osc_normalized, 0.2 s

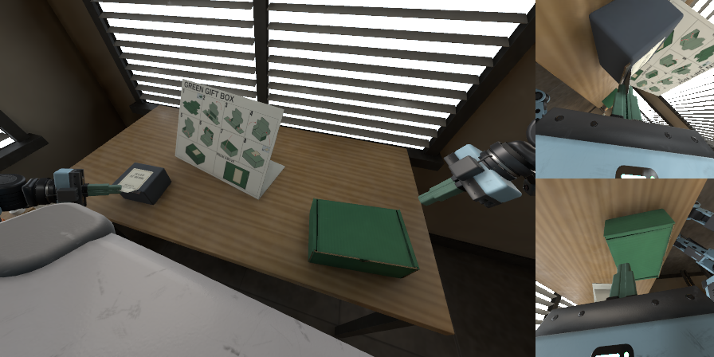R 547 -210 186, -10 41 -91, -97 -26 -2, 0. L 337 582 94, 65 -66 -39, 57 8 82, 0. Base. Head 22 48. Camera 172 29 542, 62 25 -74, 37 -93 0

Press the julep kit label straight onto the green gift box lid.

[0.000, 0.000, 0.000, 0.000, 0.000, 0.000, 1.00, 0.029, 0.004, 0.053, 0.000, 0.000, 0.000, 0.95, 0.000, 0.000, 0.000, 0.000, 0.000]
